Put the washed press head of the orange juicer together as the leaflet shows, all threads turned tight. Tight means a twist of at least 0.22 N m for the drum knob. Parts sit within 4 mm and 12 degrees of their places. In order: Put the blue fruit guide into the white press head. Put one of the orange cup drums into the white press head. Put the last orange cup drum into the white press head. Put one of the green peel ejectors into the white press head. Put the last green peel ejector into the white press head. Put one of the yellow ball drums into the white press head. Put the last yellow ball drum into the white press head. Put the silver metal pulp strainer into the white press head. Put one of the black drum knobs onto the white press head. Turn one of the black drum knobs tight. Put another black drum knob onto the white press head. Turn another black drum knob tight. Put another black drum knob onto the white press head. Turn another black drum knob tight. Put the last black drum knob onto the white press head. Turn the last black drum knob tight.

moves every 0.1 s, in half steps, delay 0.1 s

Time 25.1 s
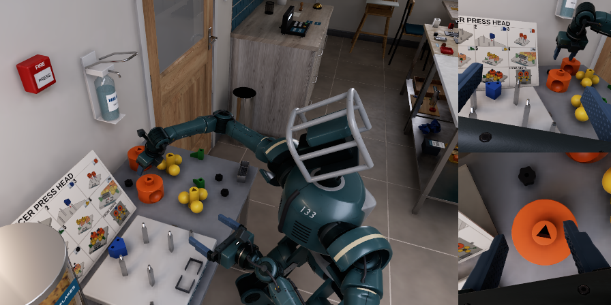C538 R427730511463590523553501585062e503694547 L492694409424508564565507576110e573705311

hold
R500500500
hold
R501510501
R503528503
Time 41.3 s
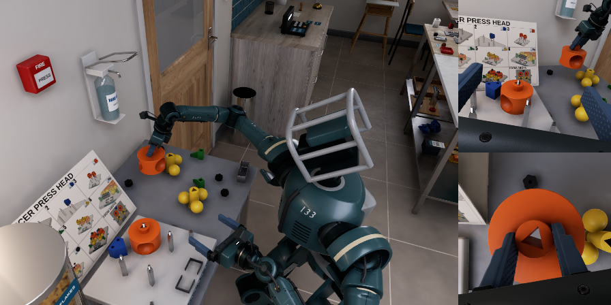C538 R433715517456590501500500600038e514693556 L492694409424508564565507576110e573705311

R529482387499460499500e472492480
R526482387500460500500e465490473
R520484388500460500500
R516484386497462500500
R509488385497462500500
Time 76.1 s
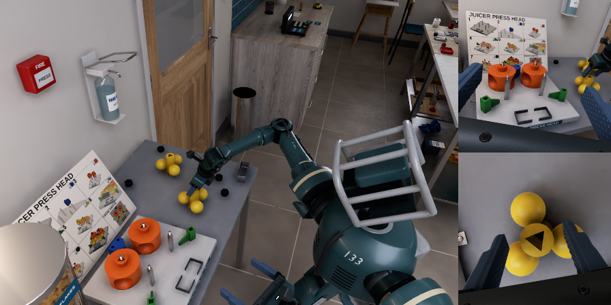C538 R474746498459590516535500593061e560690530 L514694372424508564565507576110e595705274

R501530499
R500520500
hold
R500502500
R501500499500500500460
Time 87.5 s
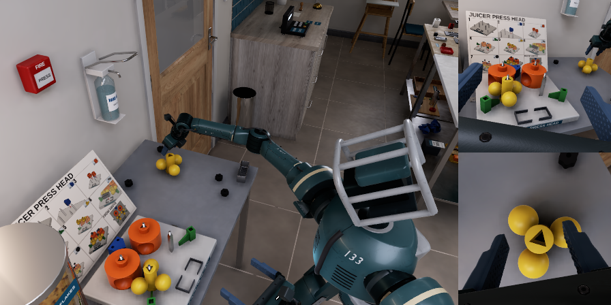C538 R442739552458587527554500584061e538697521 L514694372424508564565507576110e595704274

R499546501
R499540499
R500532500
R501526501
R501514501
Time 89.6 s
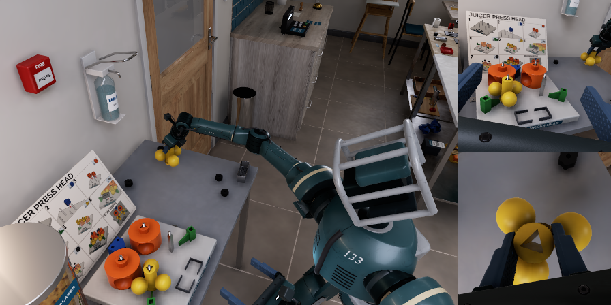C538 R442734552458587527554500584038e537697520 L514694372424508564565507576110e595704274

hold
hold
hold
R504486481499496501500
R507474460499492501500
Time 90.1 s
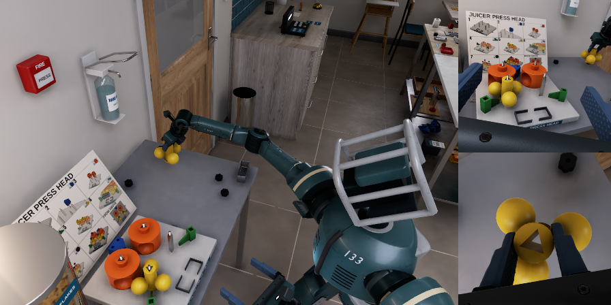C538 R442732551458587526553500585038e538696520 L514694372424508564565507576110e595704274

R511466433500488500500
R511466412500484500500
R514470400500482500500
R514472398500482500500
R513474395500482500500
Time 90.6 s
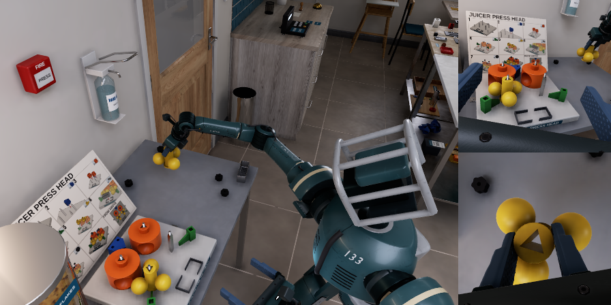C538 R445723528454586521541500591038e543694524 L514694372424508564565507576110e595705274

R515476396500482500500
R513476395499480499500
R513476395497480500500
R513478395499480501500
R513480395500482500500
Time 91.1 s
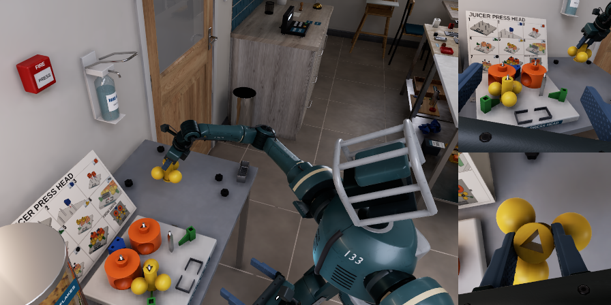C538 R450717500451586512524500597038e542695523 L514694372424508564565507576110e595705274

R513480395500482500500
R513480395500480500500
R516482395500480500500
R515482393500482500500e459504473
R513484395499482501500e459498470
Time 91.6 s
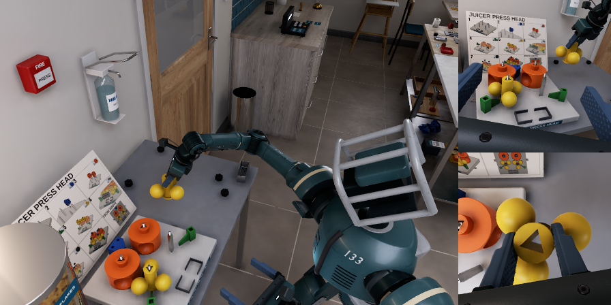C538 R454713472450586504507499600038e532697516 L514694372424508564565507576110e595705274

R513484395499480501500e458500466
R516486395500480500500e452506455
R516488395500482500500e450504451
R514496406500484500500
R514498417500484500500
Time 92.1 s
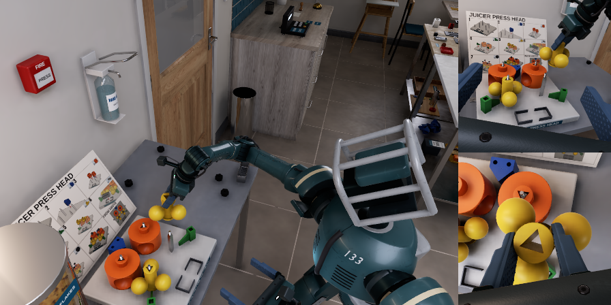C538 R458710444449586496489499599038e520697505 L514694372424508564565507576110e595705274

R511504442499488499500
R506508464
R501508484500498500500
hold
R500498500
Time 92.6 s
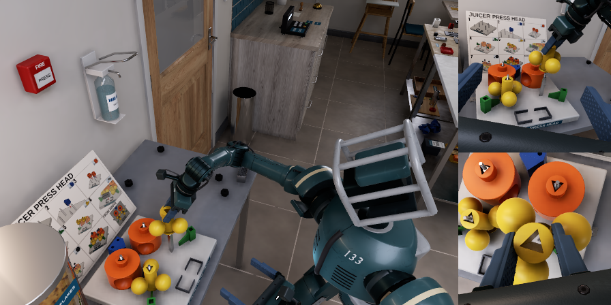C538 R460711435450586493484499599038e516698500 L514694372424508564565507576110e595705274

hold
hold
hold
R501498501
hold
R501498501
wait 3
R501510501499498501500
R502522504497498500500
R502528504
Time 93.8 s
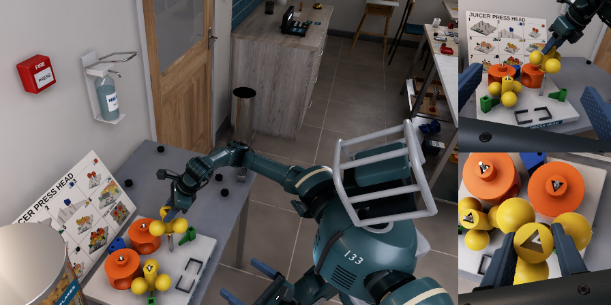C538 R460713436450586492483500599038e518699502 L514694372424508564565507576110e595705274

R501526501
R501524501
R500524500
R501526499
R501528499
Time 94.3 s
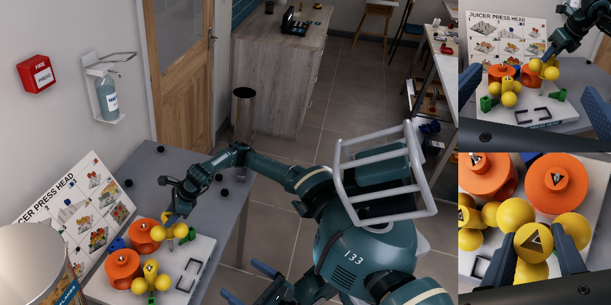C538 R460720436450586491483500599038e519701504 L514694372424508564565507576110e595705274

R500538500
R500548500
R500554500
R500554500
R501550499
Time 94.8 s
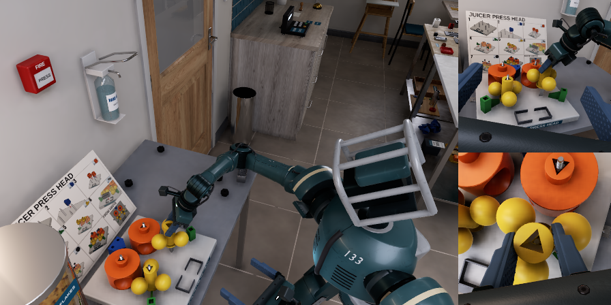C538 R459732436450586491483501599038e521705505 L514694372424508564565507576110e595704274

R501542499501498501500
R500532500
R501524501500500500500
hold
hold
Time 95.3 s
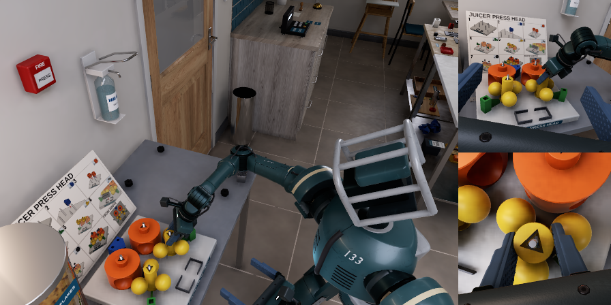C538 R459742436450586491483500599038e522707506 L514694372424508564565507576110e595704274

R501504499
hold
R500504500500500500514
hold
hold
hold
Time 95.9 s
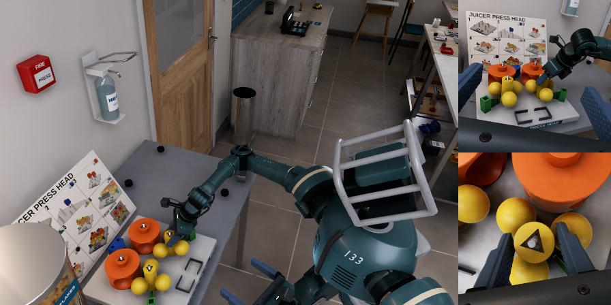C538 R459742436450586491483500599052e522708506 L514694372424508564565507576110e595705274

R500496500
R500478500
R500456500
R503446506500502500500
R509448517500508497500
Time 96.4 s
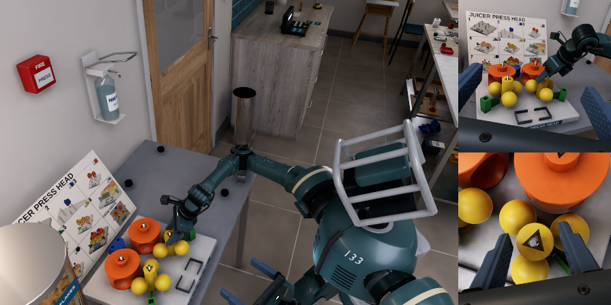C538 R460736436450586491483500599052e522706506 L514694372424508564565507576110e595705274

R524456544500522497500
R541464574500536497503
R553474590501544496500
R556484596501546496500
R557494600500548494500
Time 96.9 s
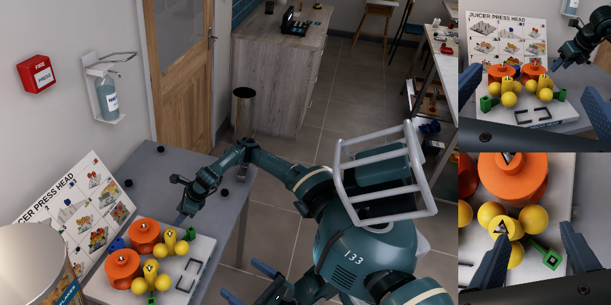C538 R469726453452587505511501599055e531700515 L514694372424508564565507576110e595705274

R559498601500550494500
R560502600500548494500
R561504598498548496503
R560504597498548496500
R561506598497548494500
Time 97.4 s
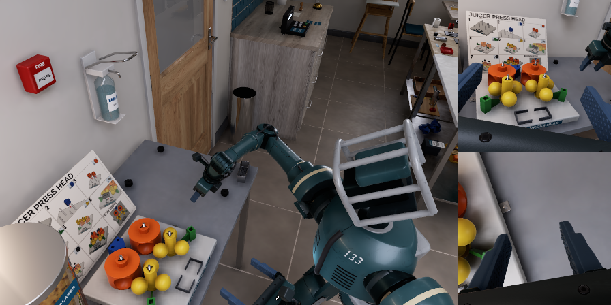C538 R485727479462590523553501585058e552691527 L514694372424508564565507576110e595705274

R560510597497548494500e589472525
R560512597497548497500e587474515
R560512594497546497500
R563514594497546494503
R563514594497548497500
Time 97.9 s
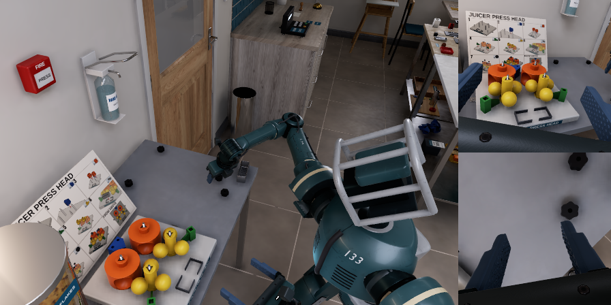C538 R501730506479592533584501554058e576682531 L514694372424508564565507576110e596704274

R561516593496548499503
R563518594496548499500e568488492
R561522593496546499500e561494491
R560524591496546499500e551494490
R558526587496544499500e542494490
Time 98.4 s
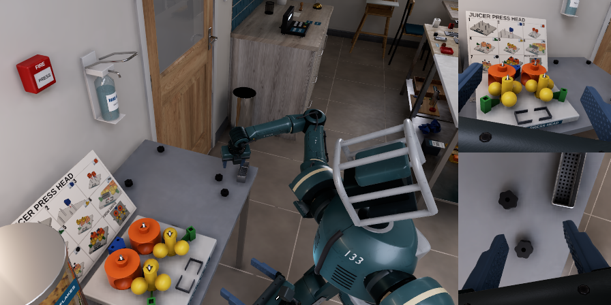C538 R517736531495594534599501512062e594679529 L514694372424508564565507576110e596705274

R554530580497542500500e532496492
R546532568497536500503e521502495
R531528546499524499500
R518524525500512500500
R506514511
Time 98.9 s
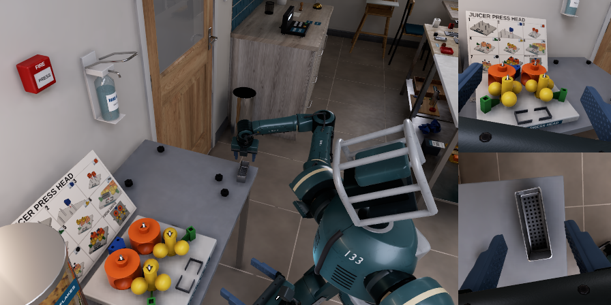C538 R528744548506595530598500481065e599679528 L514694372424508564565507576110e596704274

R502504504500502500500
hold
hold
hold
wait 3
R499502499
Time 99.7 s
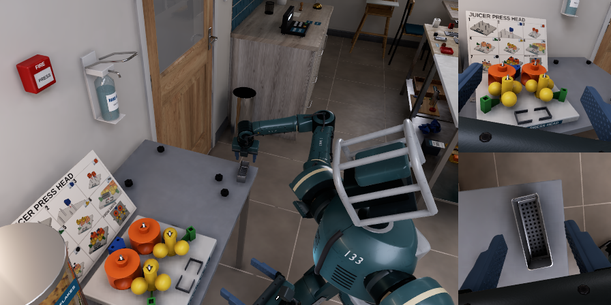C538 R529745549506595530598500479065e599679528 L514694372424508564565507576110e595704274

hold
hold
hold
R496518499506500500500
R493538499510500498500
R492550500510500498500
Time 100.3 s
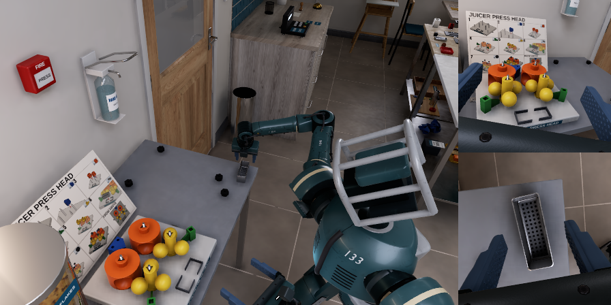C538 R528748549506594532598500479065e597679528 L514694372424508564565507576110e595704274

R494550503507500498500
R497546500504498498500
R500542500
R500534500
R500526500e494512503
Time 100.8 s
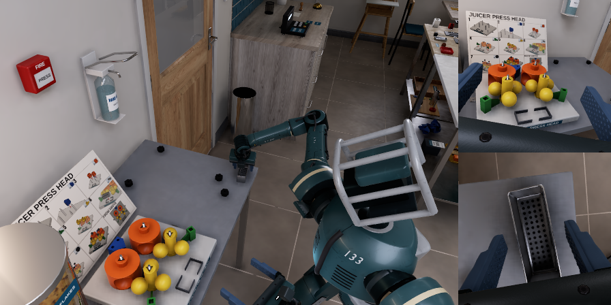C538 R527760549507593537598500480065e592680530 L514694372424508564565507576110e595704274

R500514500
hold
hold
R500500500500500500460
R500500500500500500460
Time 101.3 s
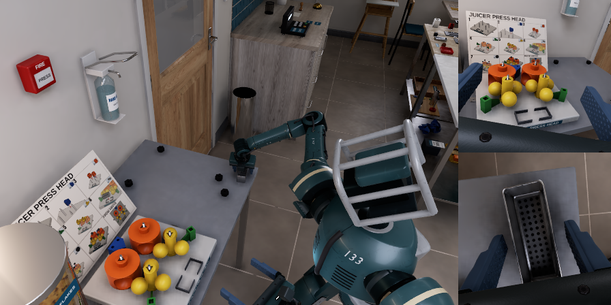C538 R527763549507593536598500480062e592681530 L514694372424508564565507576110e595704274

R500500500500500500460
R500500500500500500460
R500500500500500500460
R500500500500500500490
R500496500500500500490
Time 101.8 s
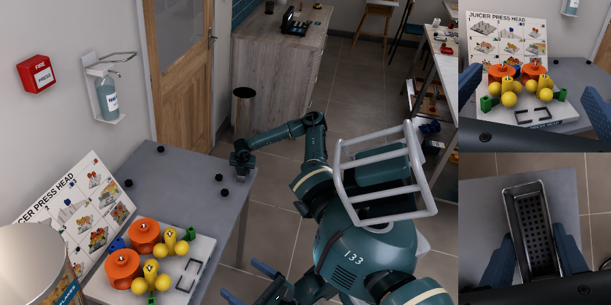C538 R527763549507593537598500480040e592681530 L514694372424508564565507576110e595705274

R500478500500500500490
R500456500
R500438500
R499430499500502500500
R499440499e514496497
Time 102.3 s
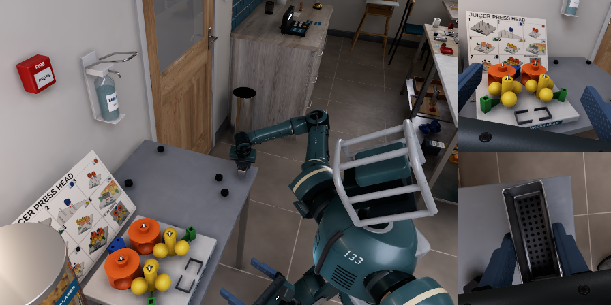C538 R527751549507593537598500480039e595678529 L514694372424508564565507576110e595705274

R500462500
R500482500
hold
hold
hold
R497480492500494500500
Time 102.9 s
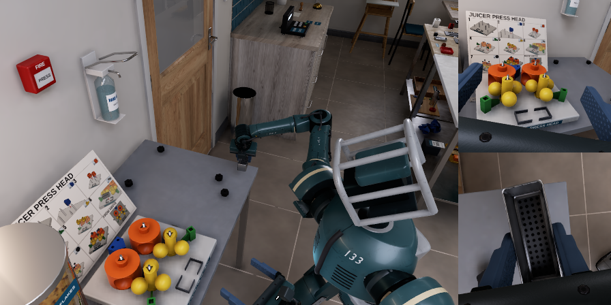C538 R527745549507593537598500479039e596678528 L514694372424508564565507576110e595704274

R491458480500486500500
R479446455500470500500
R469448430499456499500
R463456414500444500500e497502500
R459466407500438500500e490510505
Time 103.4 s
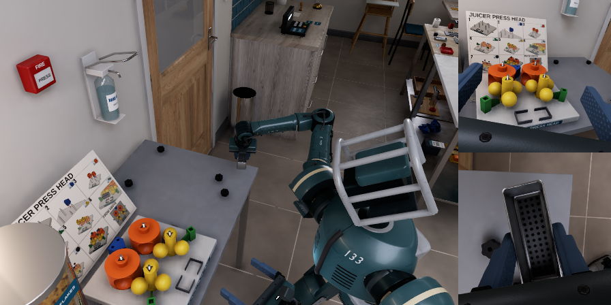C538 R522734537498593538600500505039e597677528 L514694372424508564565507576110e595704274

R459476404500436500500
R458480401499436499500
R457484400499436499500
R458488401499438501500
R460492399499436501500e451522509
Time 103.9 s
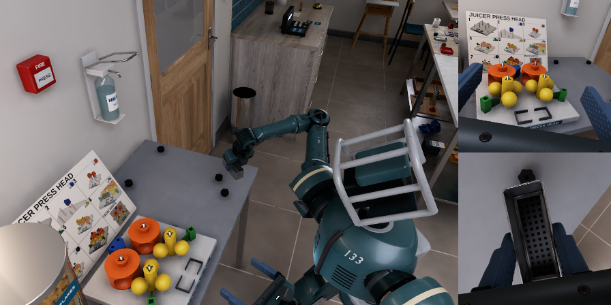C538 R511728511477592531579500561039e589679530 L514694372424508564565507576110e595704274

R460494399499436501500
R460496397499436499500
R463498397499436499500
R463502397499436501500
R463502399499436501500
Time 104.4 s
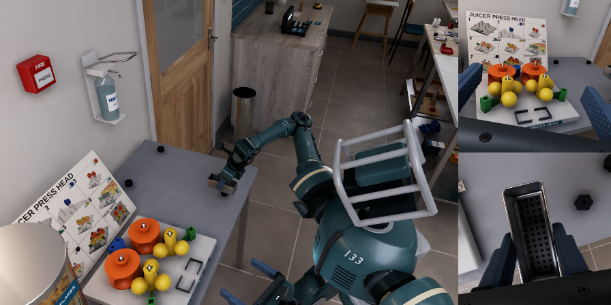C538 R502726483463592513531500595039e571685531 L514694372424508564565507576110e595705274

R464504398499438501500
R464506395497438500500
R467510398499436499500
R467512398499436501500
R467514398499438501500
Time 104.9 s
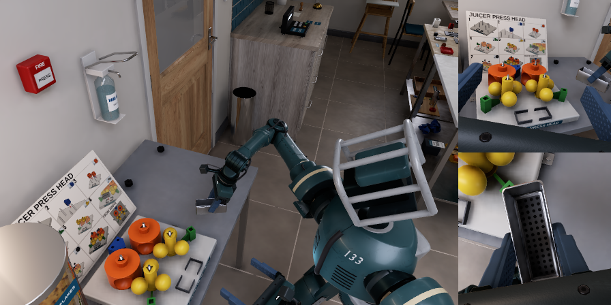C538 R492728456462592489472500596039e547693525 L514694372424508564565507576110e595705274

R470516398499438501500
R470522398499436499500e422532452
R471526399499436499500
R471530399497436500500
R474540405497438500500
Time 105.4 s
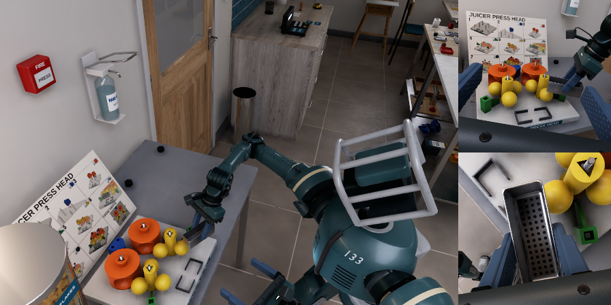C538 R484733428474591469423500564039e526702511 L514694372424508564565507576110e595704274

R479550417499446501500
R484554435499458501500
R490546464499474501500
R495534485500488500500
R498518496
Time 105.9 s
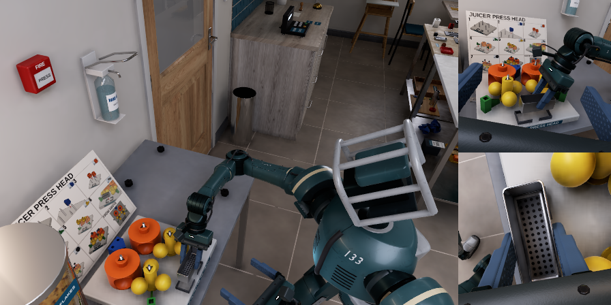C538 R479745411487591460405500531039e518710500 L514694372424508564565507576110e595704274

hold
hold
hold
hold
R499500501504500504500
R499500501507500510500
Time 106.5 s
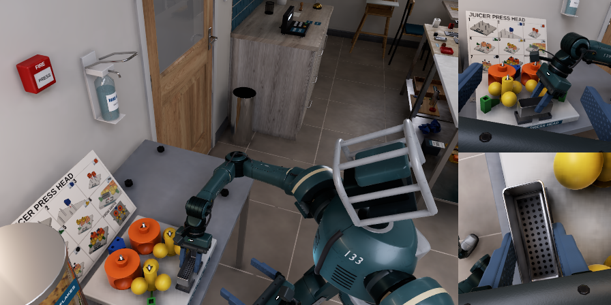C538 R479747411487591460405500530039e518710500 L514694372424508564565507576110e595704274

R499500501510500512500
R499502501512500511500
R497502500510500510500
R497504500509500508500
R500510500504500507500
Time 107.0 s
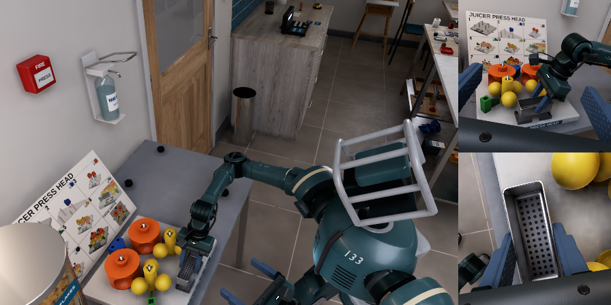C538 R479747411478593469405488530039e516710498 L514694372424508564565507576110e595704274

R500516500
R500516500
R500510497
R500504494
R498500496
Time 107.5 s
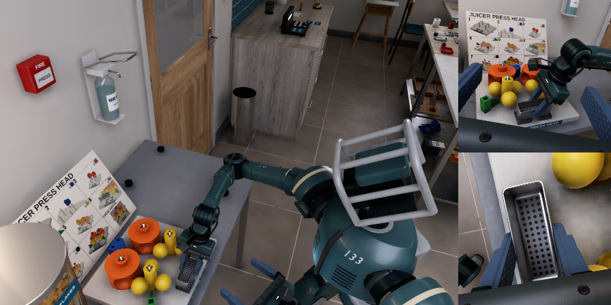C538 R479750410476592470406485530039e516711497 L514694372424508564565507576110e595704274

R499502499496500502500
R500504500492500503500
R501504499492500503500
R504502498494500500500
R506502500
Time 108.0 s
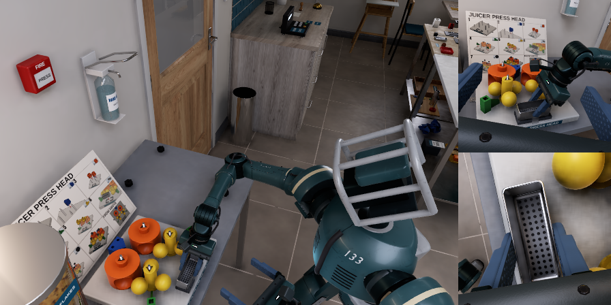C538 R479751410474590466406485530039e518711500 L514694372424508564565507576110e595704274

R506502500498500496500
R501502501497500489500
R499504501494500483500
R496508502494500483500
R496510502495500487500
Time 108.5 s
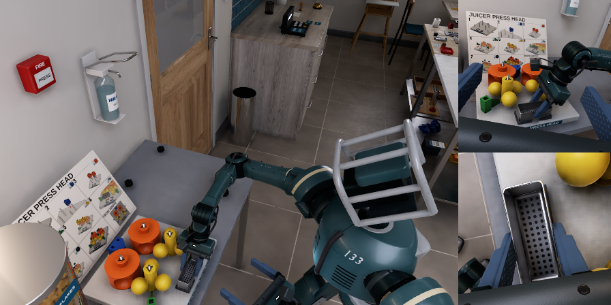C538 R479752410483591462405495531039e518712500 L514694372424508564565507576110e595704274

R496510502
R496512502
hold
hold
hold
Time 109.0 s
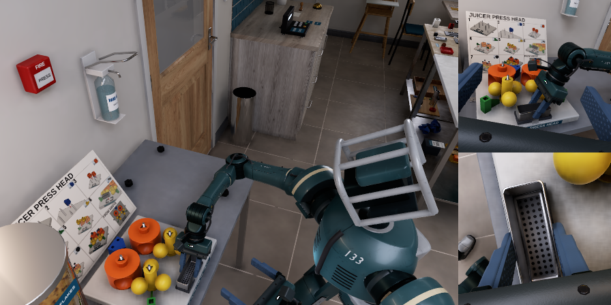C538 R479753410487591461405499531039e518712500 L515694372424508564565507576110e596704274

R497508503503498500515
hold
hold
R500500500500500500500
hold
hold
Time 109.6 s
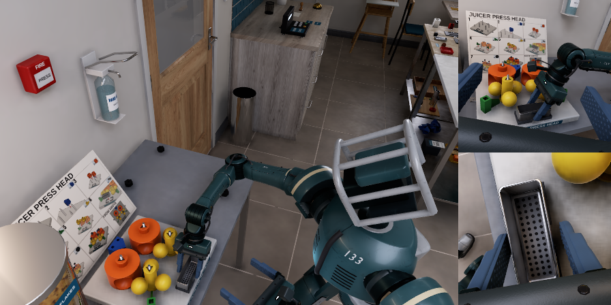C538 R479754411487591461405499531054e518712500 L514694372424508564565507576110e595704274

R500488500
R500466500
R500450503
R502444510500498500500
R508446532504494498500
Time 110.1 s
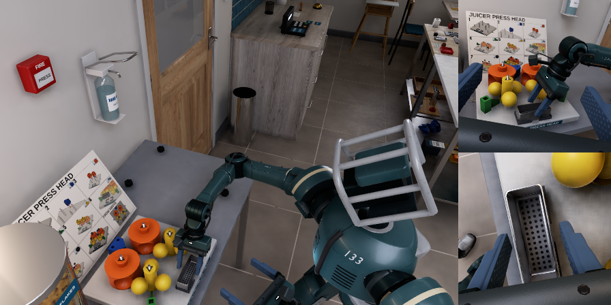C538 R479747411487591461405499531054e518709500 L514694372424508564565507576110e595704274

R516452562507488498500
R526464587508482497500
R530476599510480495500
R532486604513480495500
R533490608513478495500
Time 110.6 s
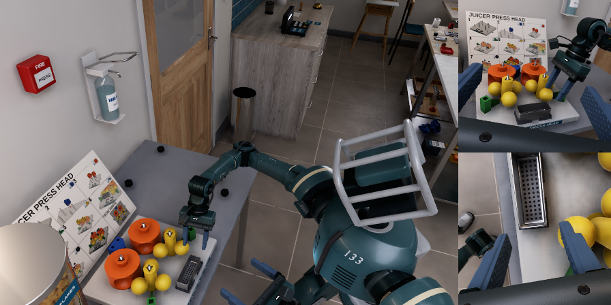C538 R485737431493594467401499517054e529702513 L514694372424508564565507576110e595704274

R532494606514478497503
R530498608513478498500
R530502608513478498500
R532504609513480498500
R532508606513480498500
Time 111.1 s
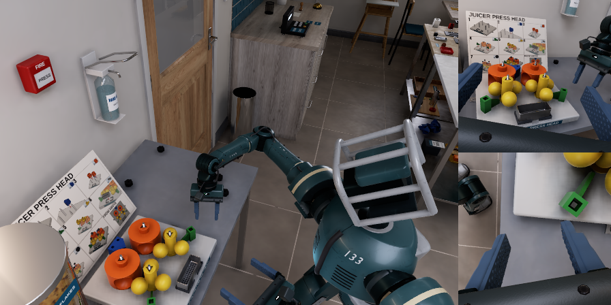C538 R493736460500598478400499497057e548693526 L514694372424508564565507576110e596704274

R530510608514478500500e576468527
R530510608513478501500e573470519
R530512608513478501500e571474515
R532516606513478501503
R530520605511480502500
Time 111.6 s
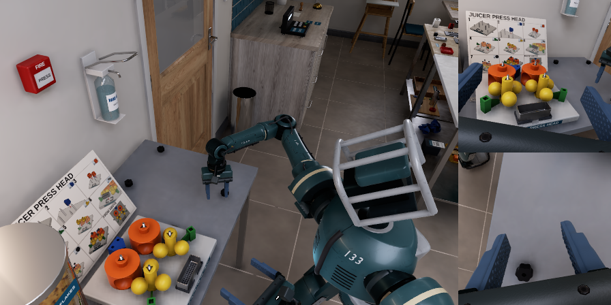C538 R501740489502600490403499477057e568684531 L514694372424508564565507576110e596704274

R527524600511480502500
R526528590510482501500
R518530569508486500500
R510528542506492500500
R505520521504496501500
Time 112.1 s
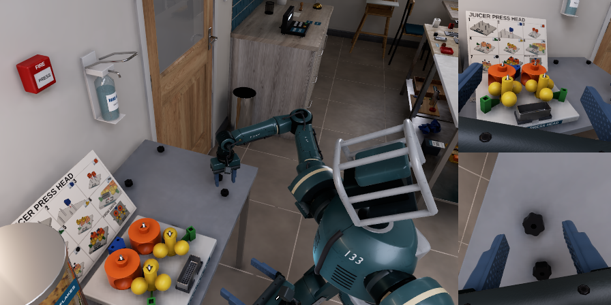C538 R507747512501600499407500463060e579680531 L514694372424508564565507576110e596704274

R503510506501498501500
hold
hold
hold
R497518503
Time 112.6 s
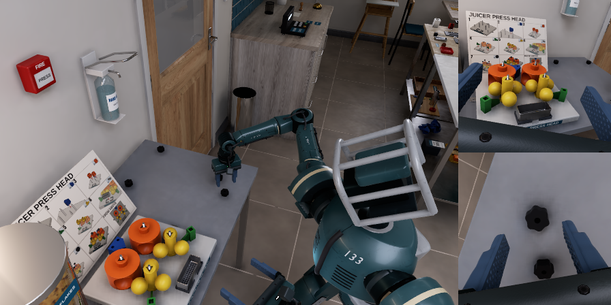C538 R507749514500600500408500462060e579679531 L514694372424508564565507576110e595704274

R495540506
R496552504500502500500
R497552503
R499548501
R499542501
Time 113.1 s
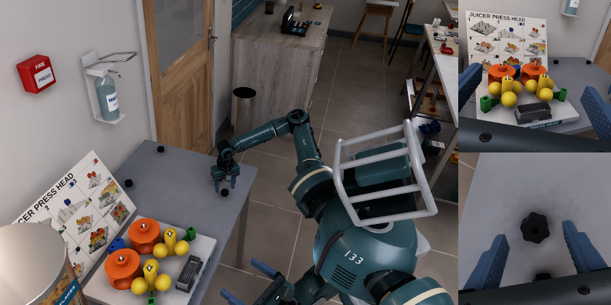C538 R506761514500600500407500463060e575680531 L514694372424508564565507576110e595704274

R500534500e490514502
R500524500e496510502
R500514500
hold
hold
